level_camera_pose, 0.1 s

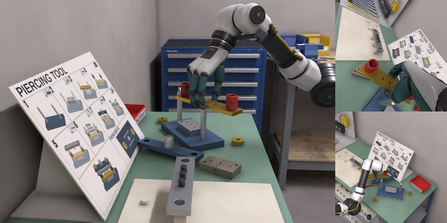R 98 249 833, -2 100 3, -75 0 -67, 34, tips 15 23 124, 23 71 126, 6 72 125, -10 41 57, -22 41 51. Base. Camera 1263, -1 31 95, 100 2 0
R525562458498600503425500433034t500500500i500500500m500500500r500500500l500500500 B500500500

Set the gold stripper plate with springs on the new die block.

R521556470499600502418500443019t503534487i498478493m500485494l501499501
